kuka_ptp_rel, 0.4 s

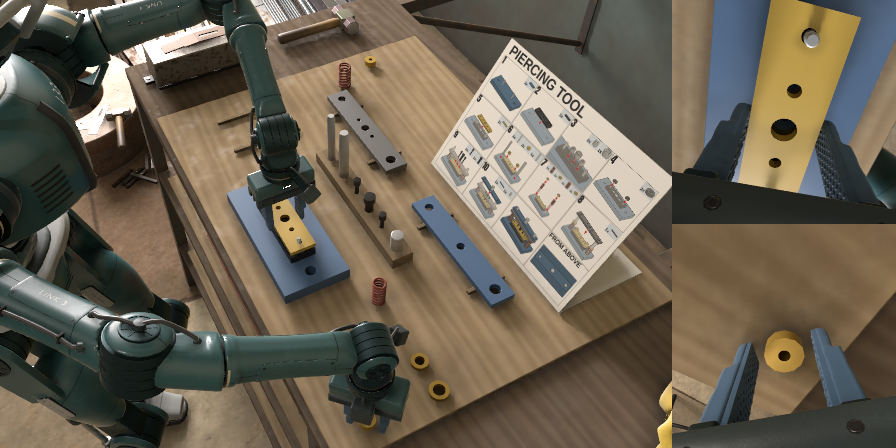R joints 89 27 -111 46 -75 75 -58, 619 -286 30, 0 0 -100, 97 -26 0, 42. L joints 101 26 -112 98 -82 72 10, 453 86 72, 0 0 -100, -86 -51 0, 50. Torso joints 428. Base. Camera 605 -768 1065, -4 65 -76, 100 6 -1

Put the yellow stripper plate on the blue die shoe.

R: PTP_REL {A1 -0.19, A2 -0.26, A3 0.03, A4 -0.60, A5 0.06, A6 0.03, A7 -0.31}
R: GRIP(1.8)
L: PTP_REL {A1 -0.19, A2 0.06, A3 -0.07, A4 0.21, A5 -0.33, A6 -0.34, A7 -0.20}
L: GRIP(64.9)
